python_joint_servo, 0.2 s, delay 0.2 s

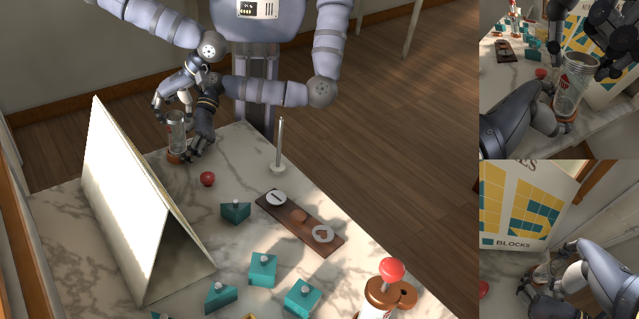R joints 105 30 -117 115 86 -104 168, 447 -203 133, 0 0 -100, 6 -100 0, 46, tips 16 15 124, 24 77 126, 6 76 126, -10 43 56, -22 42 51. L joints 42 -2 -92 93 -17 -85 143, 444 -198 18, 40 -63 -67, -86 -50 -5, 58, tips 16 -10 125, 24 -84 126, 6 -83 125, -10 -43 56, -22 -42 51. Torso joints 739. Base. Camera 1362 23 787, -76 -5 -65, -6 100 0
right.servo_j([1.833, 0.532, -2.043, 1.999, 1.501, -1.809, 2.924])
right.gripper.move(0.046)
right.move_thumb(0.016, 0.015, 0.124)
right.move_index(0.024, 0.077, 0.126)
right.move_middle(0.006, 0.076, 0.126)
right.move_ring(-0.010, 0.043, 0.056)
right.move_little(-0.022, 0.042, 0.051)
left.servo_j([0.727, -0.042, -1.610, 1.630, -0.302, -1.479, 2.491])
left.gripper.move(0.058)
left.move_thumb(0.016, -0.010, 0.125)
left.move_index(0.024, -0.084, 0.126)
left.move_middle(0.006, -0.083, 0.125)
left.move_ring(-0.010, -0.043, 0.056)
left.move_little(-0.022, -0.042, 0.051)
torso.move(0.739)
base.move(0.000, 0.000, 0.000)

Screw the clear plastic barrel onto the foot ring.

right.servo_j([1.915, 0.667, -2.138, 2.256, 1.113, -1.611, 2.425])
right.gripper.move(0.060)
right.move_thumb(0.015, 0.010, 0.124)
right.move_index(0.024, 0.084, 0.126)
right.move_middle(0.006, 0.085, 0.126)
right.move_ring(-0.010, 0.042, 0.059)
right.move_little(-0.022, 0.041, 0.054)
left.servo_j([0.727, -0.043, -1.611, 1.630, -0.305, -1.481, 2.491])
left.gripper.move(0.044)
left.move_thumb(0.017, -0.039, 0.120)
left.move_index(0.023, -0.070, 0.124)
left.move_middle(0.006, -0.067, 0.121)
left.move_ring(-0.010, -0.042, 0.056)
left.move_little(-0.021, -0.041, 0.052)
